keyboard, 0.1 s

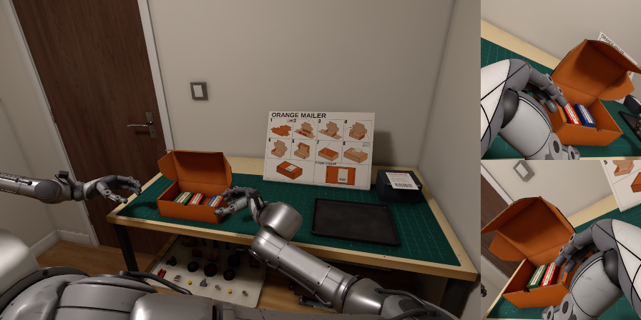R -85 453 698, -91 31 29, 29 -3 96, 57, tips 13 14 134, 25 88 135, 7 88 136, -12 88 131. L -402 452 793, 91 32 -28, -30 3 -95, 57, tips 12 -14 135, 25 -87 136, 6 -87 135, -11 -88 132. Base. Camera 1419, -3 41 91, 100 7 0

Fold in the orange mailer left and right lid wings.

R> d12 r4 w21 i1 L> d3 r3 w23 i1
